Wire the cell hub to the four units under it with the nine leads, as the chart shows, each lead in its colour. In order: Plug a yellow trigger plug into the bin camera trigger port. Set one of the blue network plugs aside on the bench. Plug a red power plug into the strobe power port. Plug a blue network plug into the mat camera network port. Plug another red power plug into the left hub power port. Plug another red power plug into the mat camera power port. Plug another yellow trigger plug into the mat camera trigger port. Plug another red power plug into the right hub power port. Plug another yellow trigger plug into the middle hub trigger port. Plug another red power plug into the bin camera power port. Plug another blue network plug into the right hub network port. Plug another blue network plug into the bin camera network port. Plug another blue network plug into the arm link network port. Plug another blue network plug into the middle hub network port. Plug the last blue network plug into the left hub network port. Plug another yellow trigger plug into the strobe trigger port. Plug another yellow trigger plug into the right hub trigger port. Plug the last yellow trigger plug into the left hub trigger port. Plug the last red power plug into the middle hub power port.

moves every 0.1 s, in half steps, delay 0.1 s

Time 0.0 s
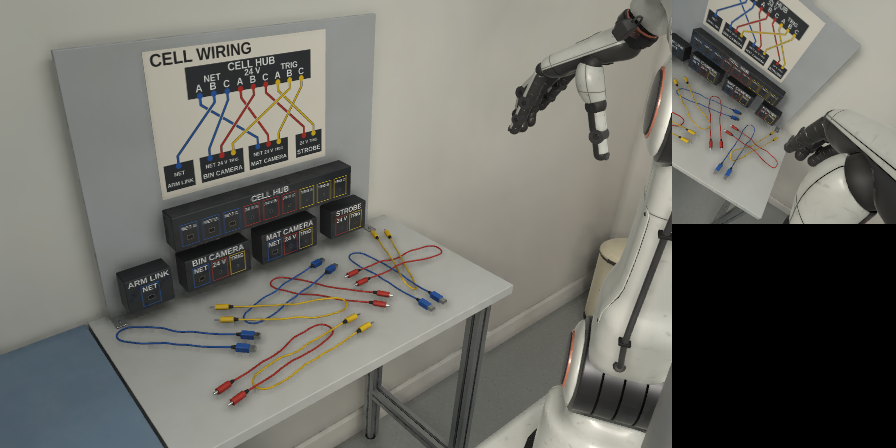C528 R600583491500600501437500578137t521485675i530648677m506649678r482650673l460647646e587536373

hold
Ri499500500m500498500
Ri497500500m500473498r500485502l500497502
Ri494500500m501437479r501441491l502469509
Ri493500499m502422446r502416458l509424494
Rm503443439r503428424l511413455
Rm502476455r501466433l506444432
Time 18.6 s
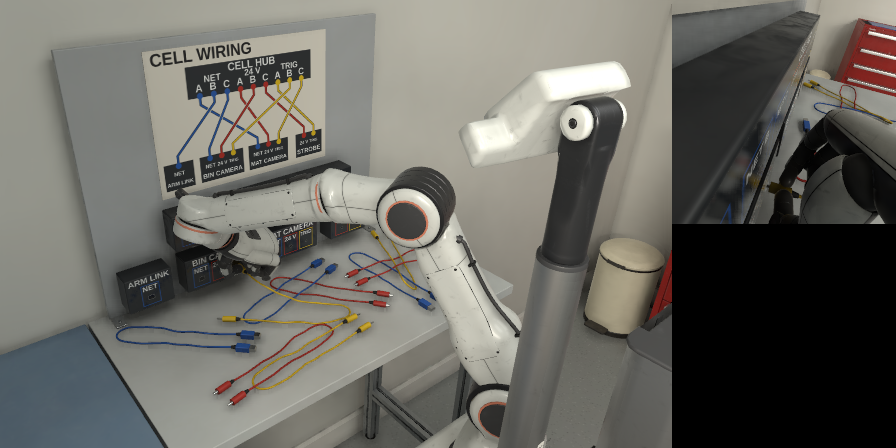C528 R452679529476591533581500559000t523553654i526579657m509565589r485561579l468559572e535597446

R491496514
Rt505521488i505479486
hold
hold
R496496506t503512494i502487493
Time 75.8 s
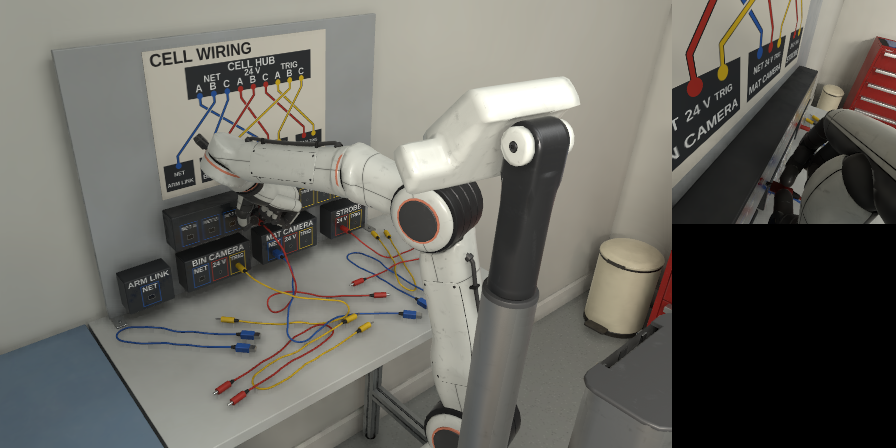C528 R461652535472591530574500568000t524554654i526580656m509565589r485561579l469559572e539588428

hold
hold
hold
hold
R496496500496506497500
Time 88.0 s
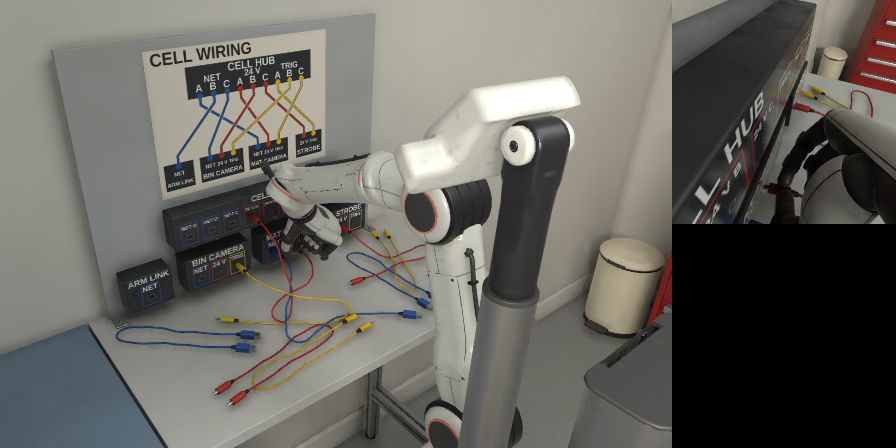C528 R480679550461589525579518559000t522553654i527578657m509565588r486562579l469560572e543589433

R491498505i504478485
R489498510
R488498511
R487498514
R485498514t506522488
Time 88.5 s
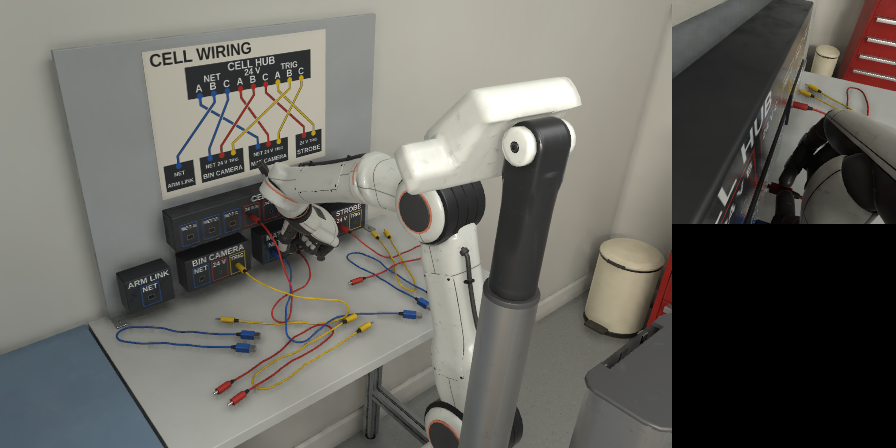C528 R479679552462589526580518557000t522553654i526579657m509565588r486562579l469560572e541589435

R489498510
hold
hold
R496498505t503511495i502488494
R498496501t501500500i500499500l500500501
Rt500499500i500501500l500500501
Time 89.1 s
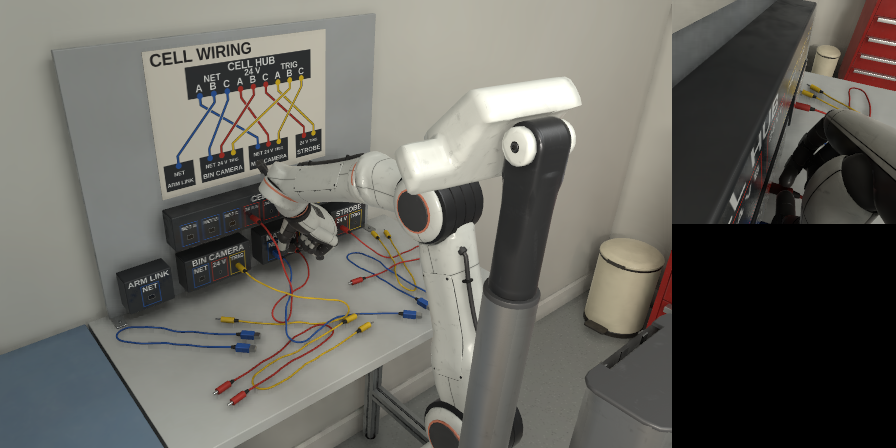C528 R479679552462589526580518557000t521553654i526579657m509565588r486562579l469560572e541589435

R498492501t500498500i500502500l501500500
R503484496t500497500i500502500l501500500
R510472488t500497500i500503500
R526460476t501493500i499508499m500498506r500498505l501497503
R542456472501498497500t502496500i499507499m500499508l500498504
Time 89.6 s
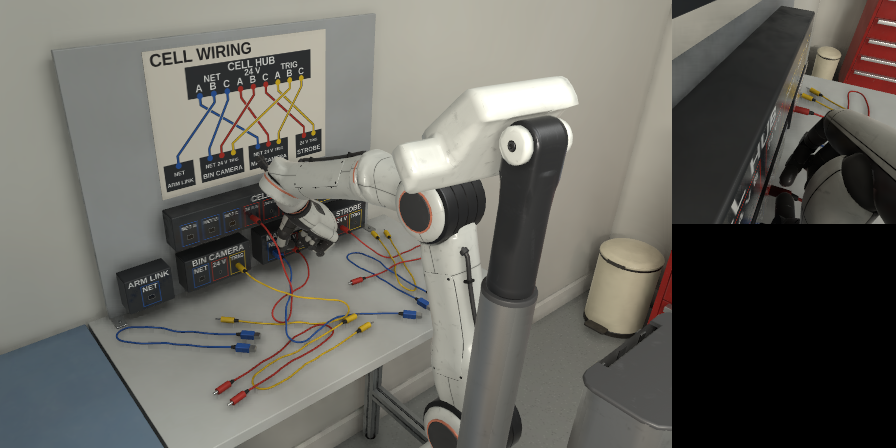C528 R480675551462589526580518558003t521549654i526582657m509564589r485562579l468560572e544588432

R566464502505494493500m500499508r500497510l501497508
R587478538508492489500t502499501i500501500m499500509r500499506l501499505
R596490563510490488500m499499508r500501505
R597492574511488487500m500498506r500500503l501500502
R594494578513490486500m500500503r500500503l501500502
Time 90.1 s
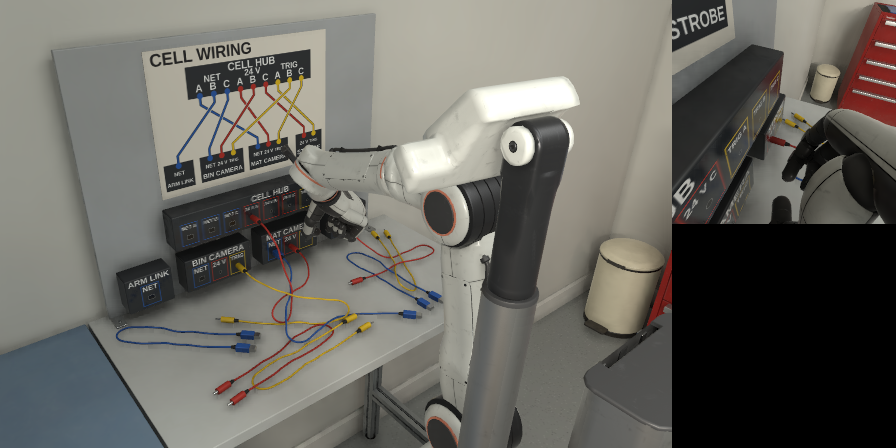C528 R501668558467590529576508564009t524545655i525589657m509562602r486559589l469556580e550586428

R591494577513490486500m500500502l500500502
R591494577513490486500r500499502l500500503
R594496578515490486500
R590508575515492486500
R581524566514492488500r500499501l501499501
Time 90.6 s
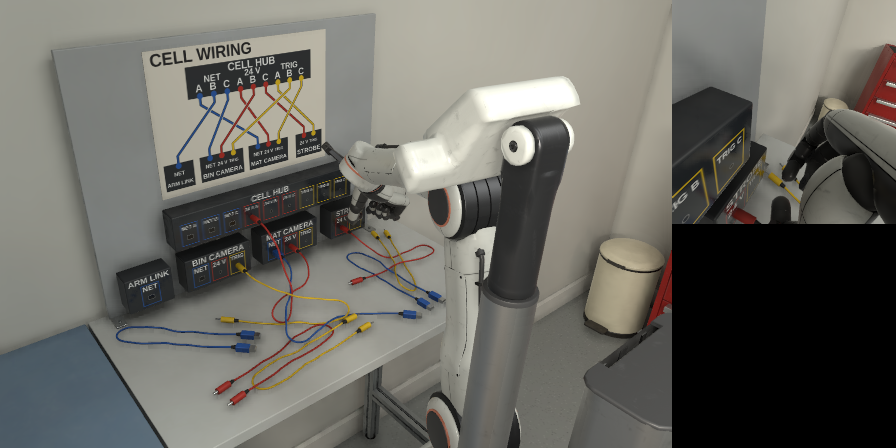C528 R526668579475590535568491572009t524545655i525589657m509561605r486558593l469556584e552588436

R553564542510496493500
R522592516
R504570503
R499522498
R501498497502500499500
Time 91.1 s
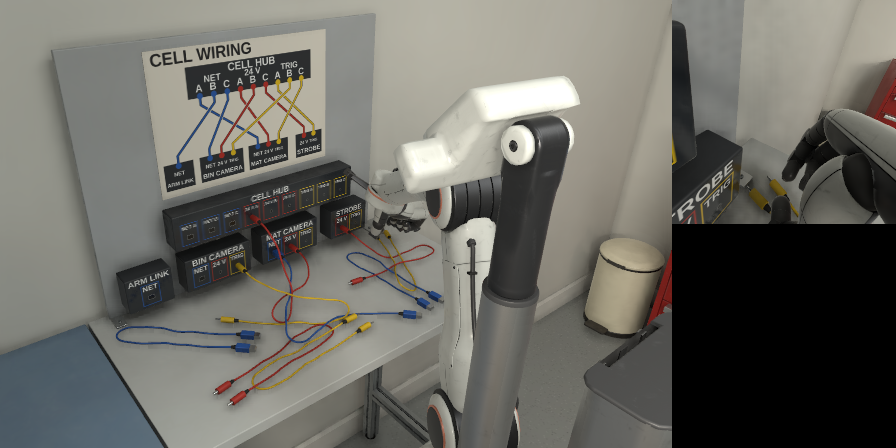C528 R536683588477590538566485574009t524545655i525589657m509561605r486557594l470555585e552590443

R501498497
hold
R498502501
R487516514496500505500
R475530526492500506500
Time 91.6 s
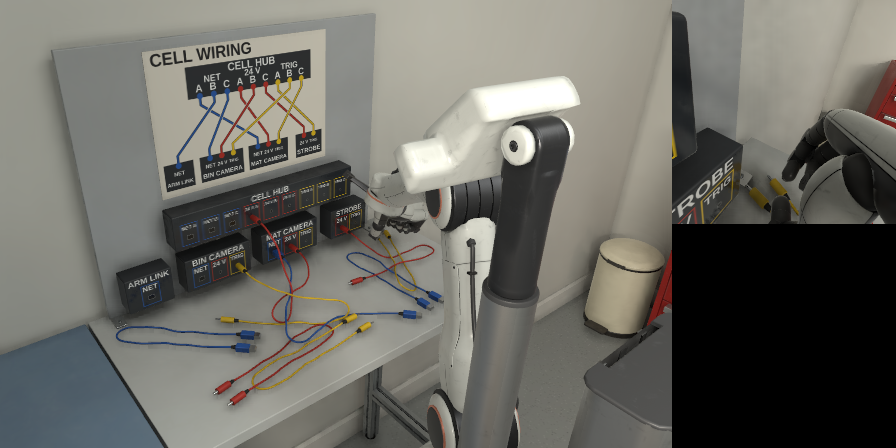C528 R535684588477590538566485574009t524545655i525589657m509561605r486557594l470555585e552591445

R478534523
R488530511499500503500
R496522500
R501514497
R503512496
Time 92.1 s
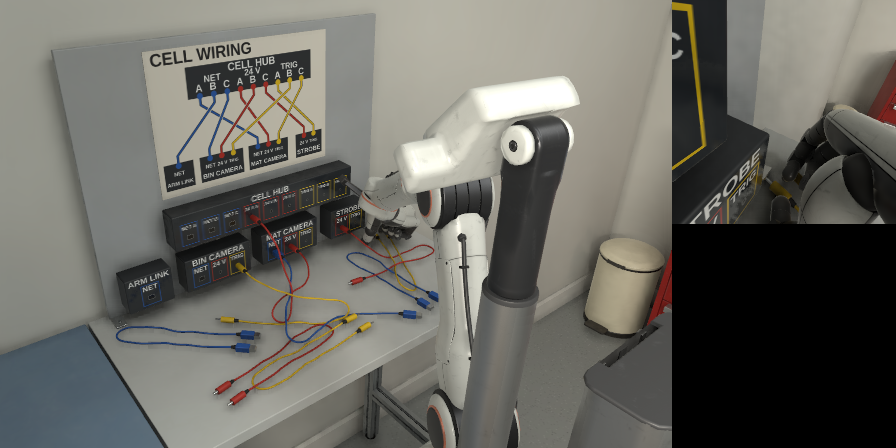C528 R531691592474590535566489575009t524545655i526588656m509561605r486557594l470555585e550594451

Ri499501501
hold
hold
R501508497i498501502
R500506500
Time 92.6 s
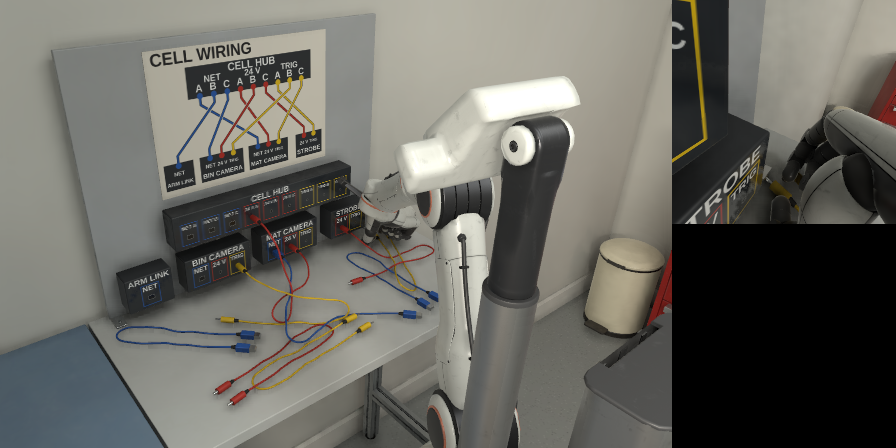C528 R531691592475590536566489575008t524545655i525587656m509561605r486557594l470555585e550594451

R500508500i498502502
R502512499
hold
hold
Rt500503500i499499502
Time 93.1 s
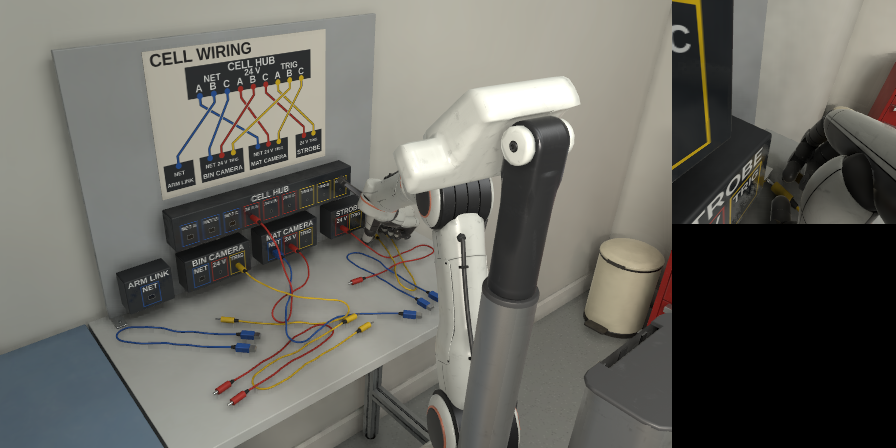C528 R531691593475590536566488575008t524545655i525587656m509561605r486557594l470555585e550594452

Rt500505500i500496501
hold
Rt500504500i500495500
Rt500503500i500496501
Rt500498499i500501500
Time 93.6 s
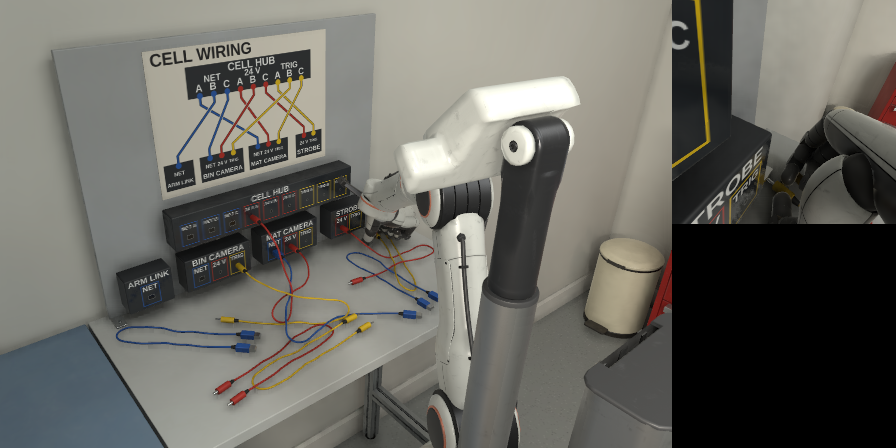C528 R531691593475590536566489575000t525551654i526582657m509561605r486557594l470555585e550594452

R501508497t500500499i501498498m500500499r500500499l500501499
Rt500503498i501495496m500500496r500500496l501501497
R501502497t500503500i501495498m500500495l501501496
R501494497t499504500i500495499m500500495r500500496l501501496
R502484499498500501500m500500495r500500496l501501496
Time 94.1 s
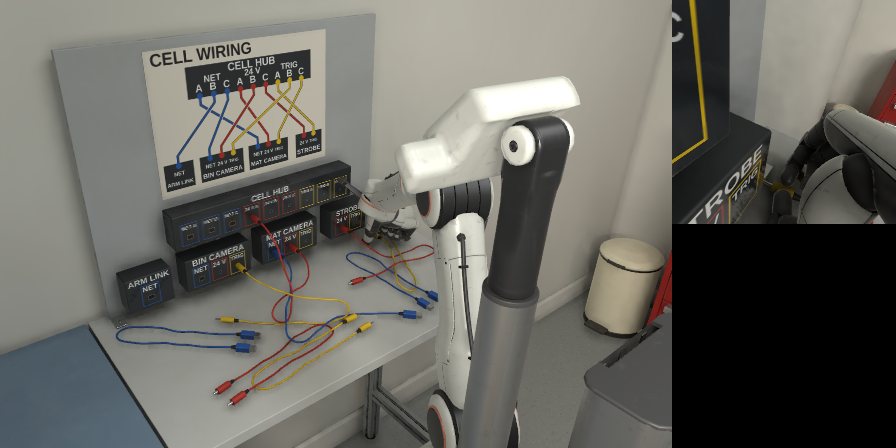C528 R531692592474590535566490574000t525552653i526580655m509562601r486557590l470556581e550594452

R497484504492500506500t500506498i501495498m500500496r500500496
R494494505484500513500t501504499i501496499m500500496r500501496l500501497
R494508505488500511500t501505498i501495498m500500496r500501496l500501497
R498516501t501506498i501494497m500500496r500501496l500501497
R499512498t501505498i501495497m500500496r500501496l500501497
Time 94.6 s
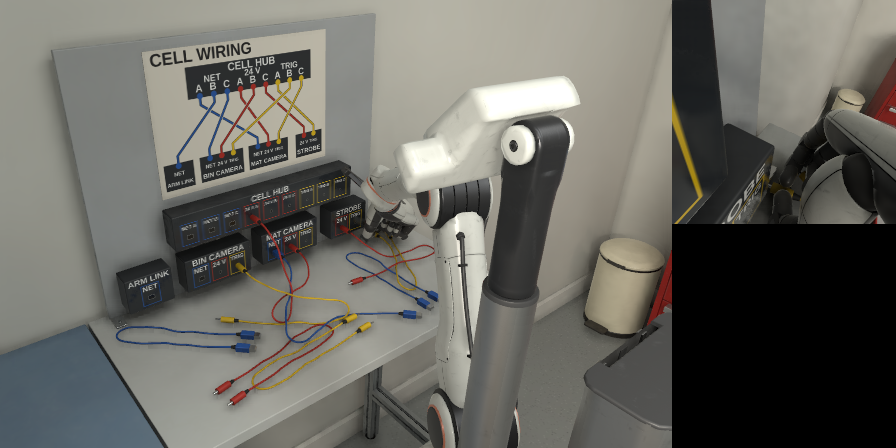C528 R529692593468591528567500575000t524552654i526579656m509562593r486558583l470558575e550595454

R501508497t500504499i500496498m500501497l500501497
R501502497m500501497r499502498
R501494497t501506498i501495497m500502498r499502498
R501480497i501494497
R499466498r500502499
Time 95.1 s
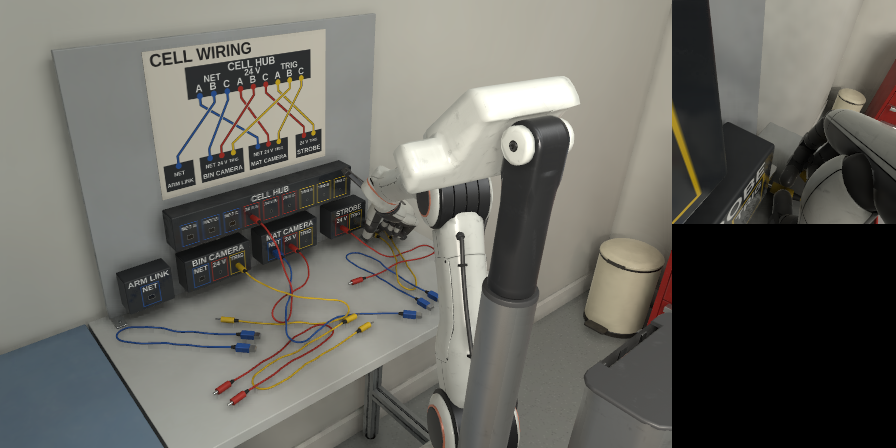C528 R529690593468591528567500575000t524552654i526579656m509564589r486560580l469559573e550595454

R499454498t500503499i500497499
R501454497
R501470497m500500501
Ri501496498r499500500
R500498500t501504499
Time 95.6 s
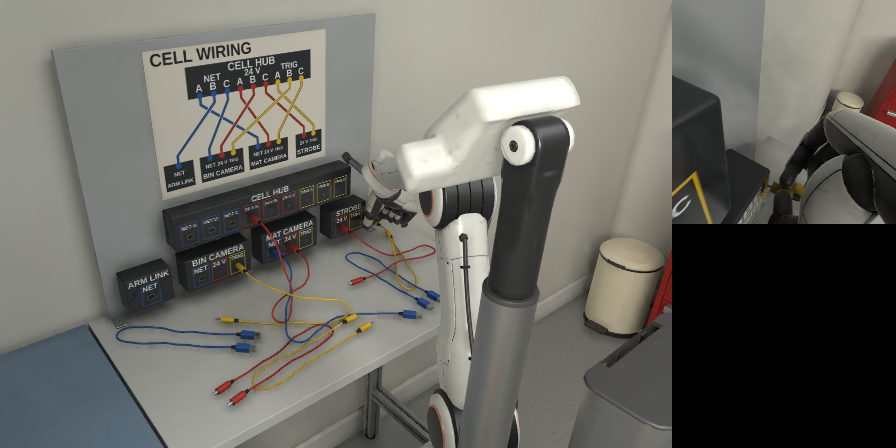C528 R529682593468591528567500575000t524552654i526579656m509564590r486561580l469559572e551594451

hold
hold
R501498497
hold
R499492485t501505498i501494497m500500501r500500501l501500501
R495478442498502501500t501509496i502491495
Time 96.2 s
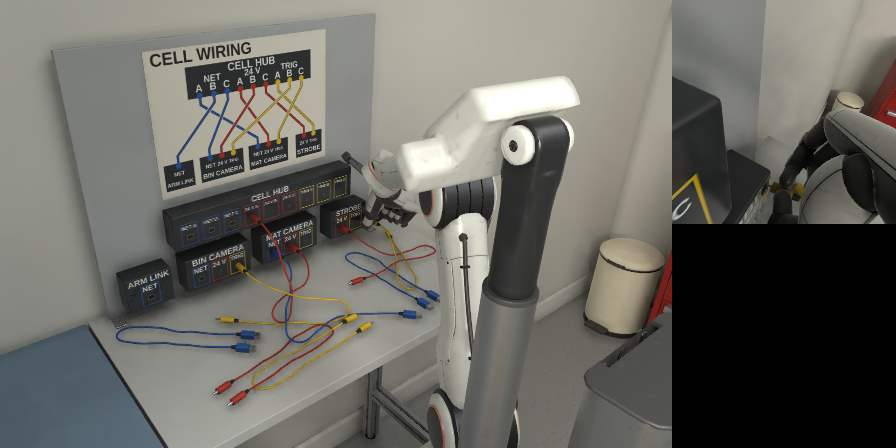C528 R529682593468591528567500575000t524552655i526579656m509564590r485561580l469559572e551594451

R490462402496504502500t501510495i502489494
R489456387496506502500t501512494i502488493m500500499r500500499
R484462387495506503500t501514493i502486492l500500499
R478466388493504504500t502517492i503483491
R462474400491504505500t503519490i504481489r500501499
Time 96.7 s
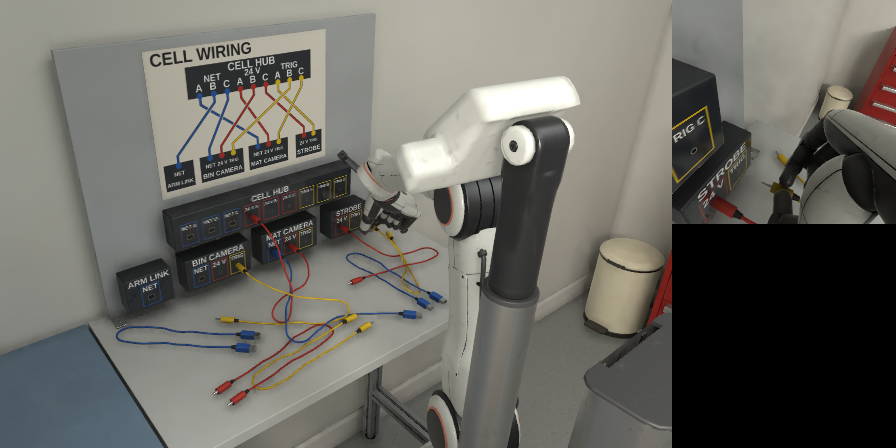C528 R526673567468590528570503571000t524553655i526579656m509564590r486561580l469559573e555585425

R430490421490506503500t503521489i504479487
R403510447492504502500t504522488i505479486
R393522467492504502500t504524487i505477485
R397524479493504504500
R421528500
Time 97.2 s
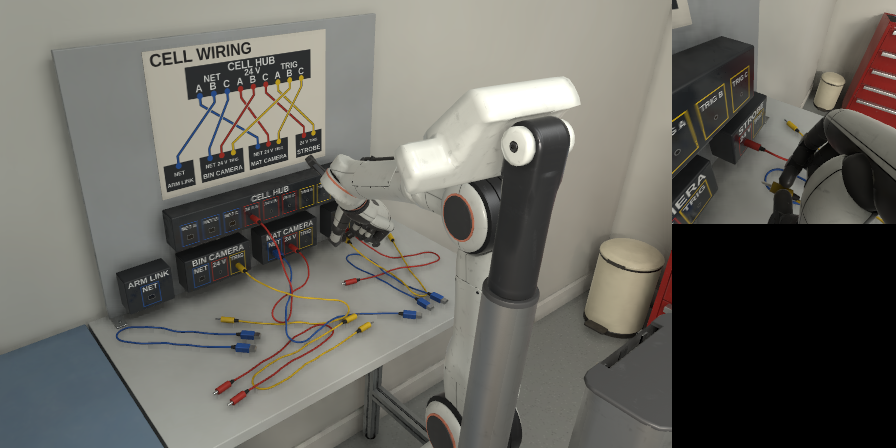C528 R503673550467591525574508567000t524553655i526578657m509564590r486561580l469559572e552585423

R447528519
R467524524
R481518519
R492508511m500500499
Rt503519490i504481488m500501498r500501499l500501499
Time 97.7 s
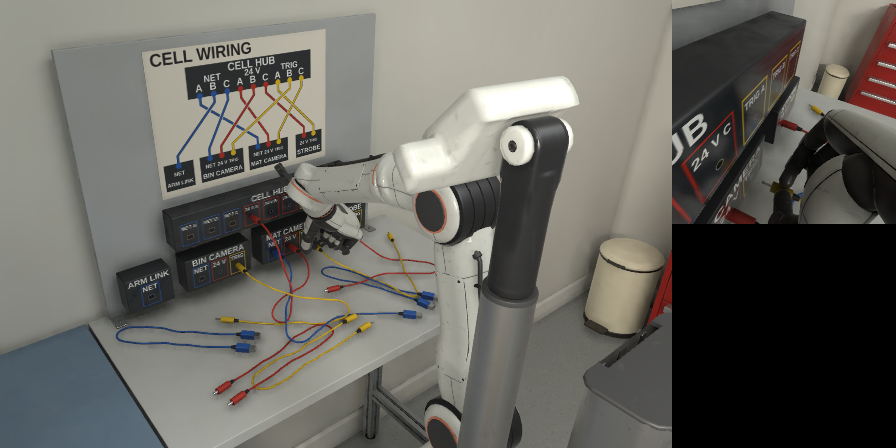C528 R492680554466591524574510567000t524553655i526579657m509564590r486561580l469559572e546588432

Rt502514493i503485491m500501497r499501497l500501498
Rt502511495i503488493m500501498r499501498
R500498500497502499500m501500500l501500500
R497496504493506495500m500500501r500500501
R495496507489508492500
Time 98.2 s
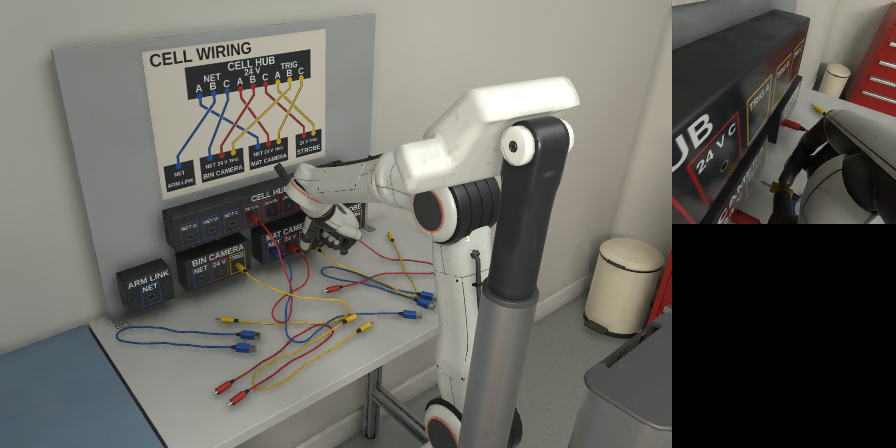C528 R492679555467591523574510566000t525553655i528579657m510565587r485562578l468560571e545588433

R496496505488504490500t501512494i501487492m500499501
R496496502488500490500t502515493i502484490
R497496504493500495500t501513494i501486492
R496498506t501511495i499488492
R496500506t503512494i494490493
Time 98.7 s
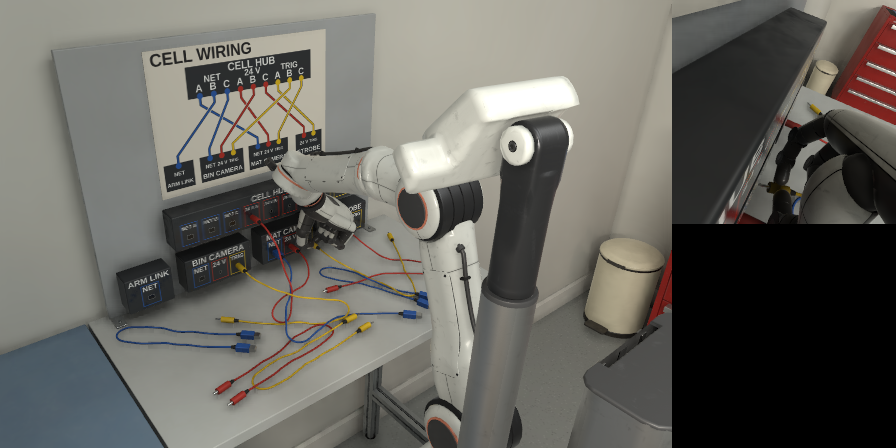C528 R491679556474595516577511563000t524553656i534577657m510564588r485562579l468560571e542590438

R497498504
R497498504
R499498503503500501500t504511495i502489493
R501498502507500505500i502488493
R500498500512500510500t504514494i503486492l501499501
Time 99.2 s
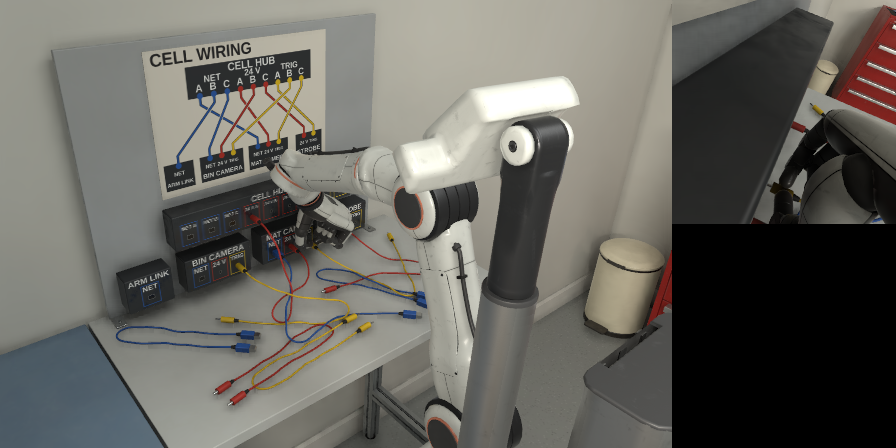C528 R490679557473595517577511563000t523553655i526578657m510564588r485562579l468560571e541590439

R502498499514500511500t505517492i504484490
R501498497512500510500t505519490i504482488
Rt505521489i504479486
Rt505523487i504477484
hold
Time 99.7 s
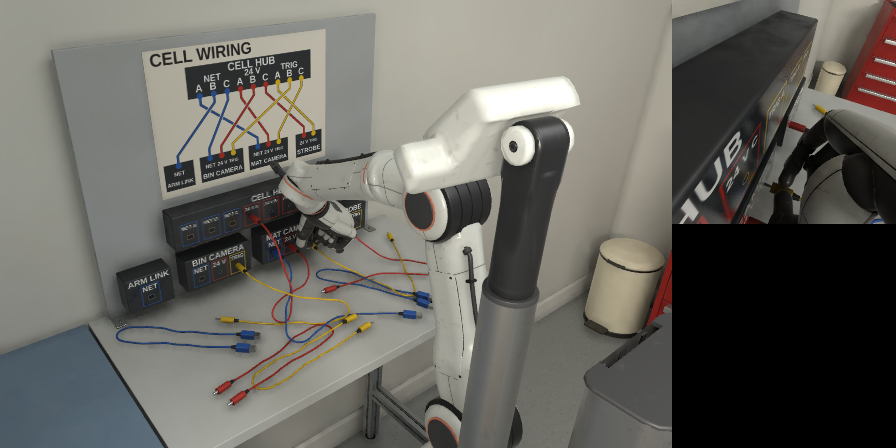C528 R489679557467591525576511564000t523553655i526579657m510564588r485562579l469559572e544589435

hold
R499496503499500498500
R497494504496500497500
R494494505496498497500
R493496508
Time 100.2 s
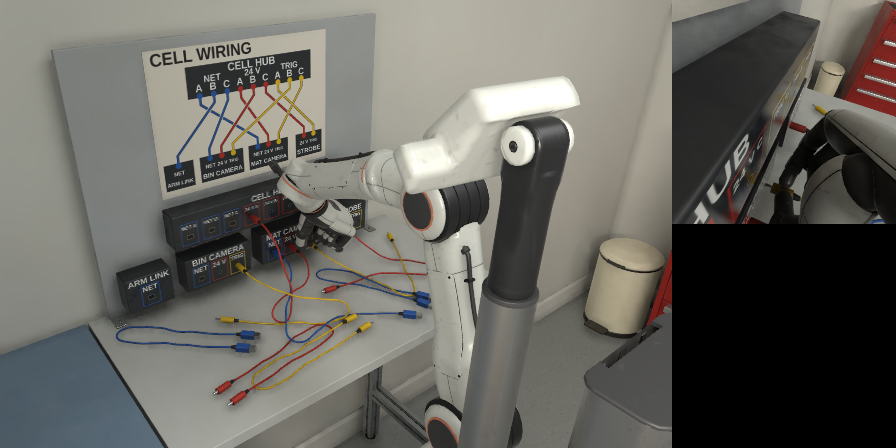C528 R489679558468592523576511564000t523553655i526579657m510564588r485562579l469559572e543589436

R493498508
R490496507
R489496510
R488496511
R486496512
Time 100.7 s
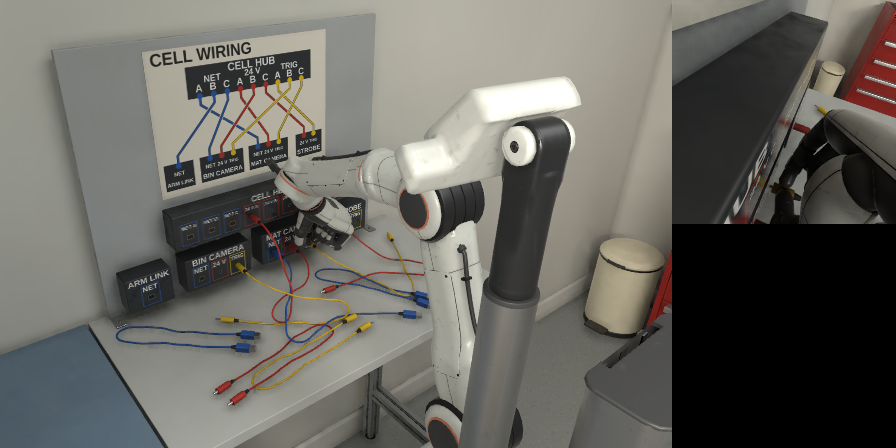C528 R488679559468592522576511564000t522553655i526579657m510564588r485562579l469559572e542590438

R489496510
R488496511t505523486i505477485
R489496510
hold
hold
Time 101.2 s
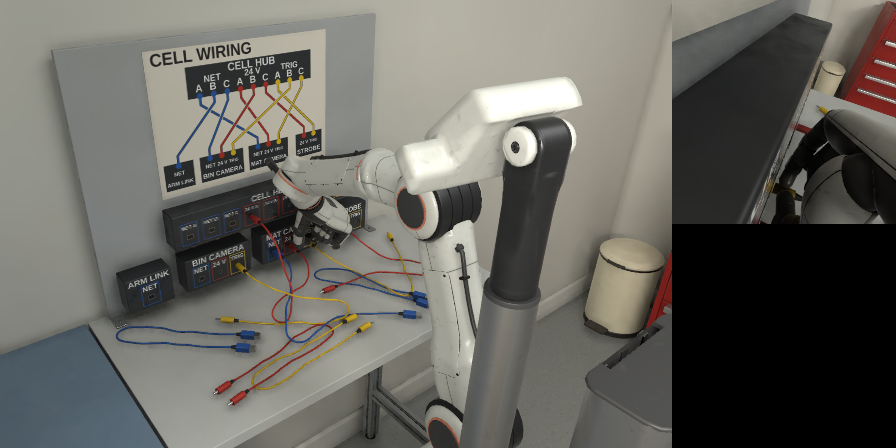C528 R487679560468592522576511563000t521554655i526579658m510564588r485562579l469559572e541590439

R496496505t504512494i503488493
R498496501t501500500i500499500l500500501
R498494501t500499500i500501500l500500501
R498492501t500498500i499502500l501500500
R504484495t500497500l501500500
R511472487t500497500i500503500
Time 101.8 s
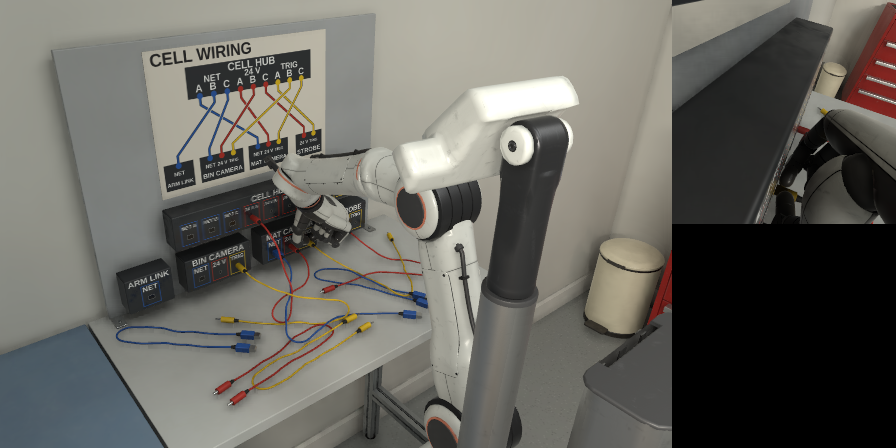C528 R487677560468592522576511564000t521552655i526581658m510564588r485562579l468559572e542590438

R522456473t501493500i499508499m500499506r500497504l501498503
R530444462500494500500t502495500i499507499m500499508r500498504l501497505
R528418467502476499500t503496500m499499508r500497509l501498508
R521394480502460499500m499500509r500499506l501499504
R512384489504450498500m499500508r500499503l501500502
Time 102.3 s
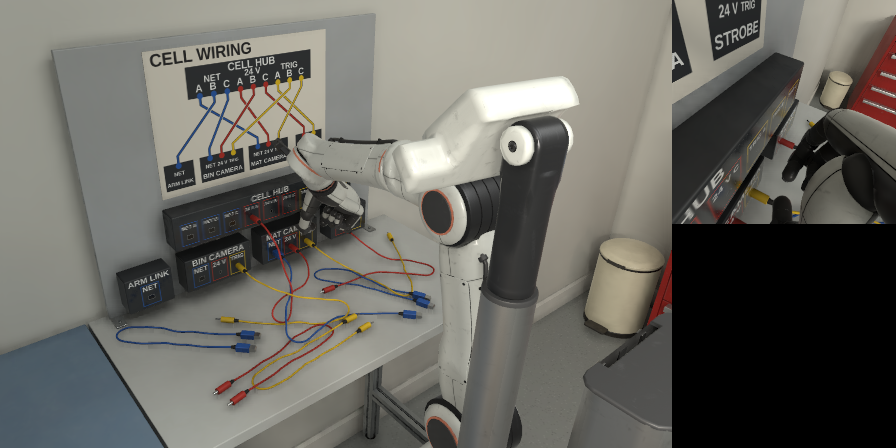C528 R493658553465592519564509576009t523545655i525589657m509562598r486558587l469556580e551586425

R511394490504448500500m500500507r500500503l501500502
R526426468504450500500
R546458440505450502500i500499499m500500502r500500503l500500502
R553490428504452503500r500500503l500500503
R552504431504454503500m500500501
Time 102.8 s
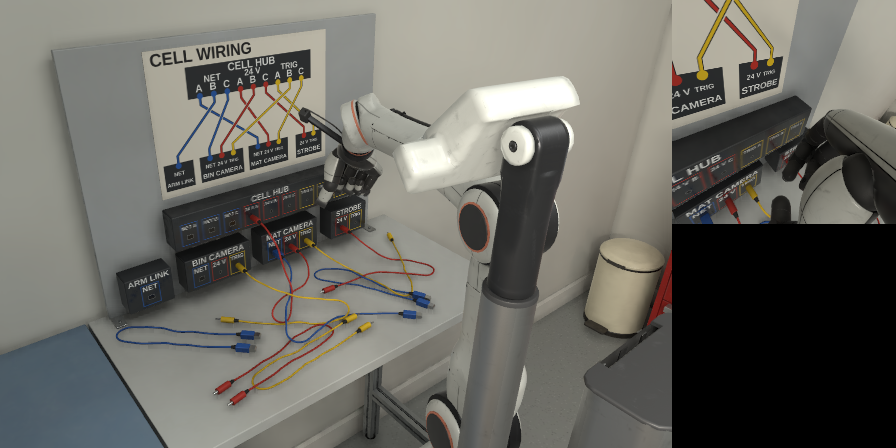C528 R500642543461592506526505596009t524545655i525589657m509562605r486558590l469556582e559585413

R543518440502458504500i500499500r500499502l501500502
R529544460502458504500r500499502
R512574485502458504500
R504600495502458504500
R502614499502458504500
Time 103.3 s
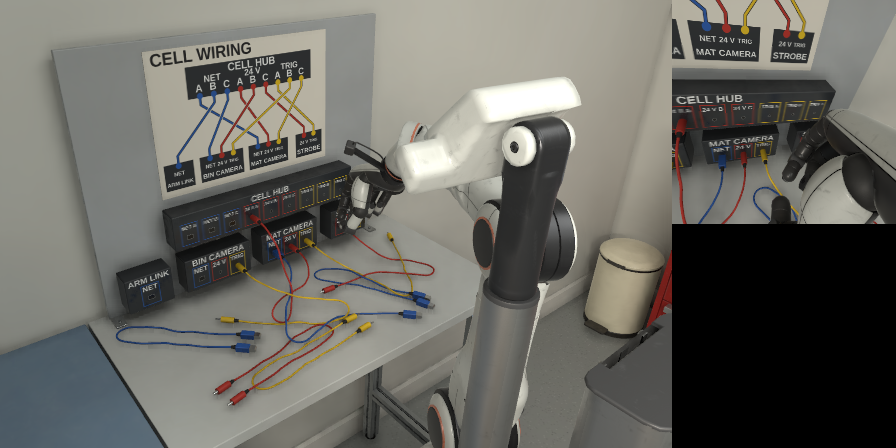C528 R508656531459591492481501598009t524545655i525588657m509562605r486557594l470556584e560585404

R500622500502466504500
R500626500499482503500
R501608497498494501500
R501558497
hold
